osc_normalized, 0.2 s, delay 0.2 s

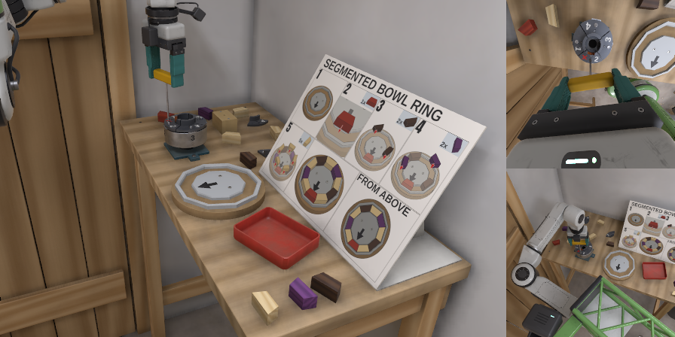R 712 -252 193, 0 0 -100, -77 -64 0, 75. Base. Camera -337 -327 527, 87 -11 -48, -11 -99 4

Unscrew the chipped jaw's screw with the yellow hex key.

[0.001, 0.000, -0.007, 0.000, 0.002, -0.005, -0.38, 0.000, 0.000, 0.000]
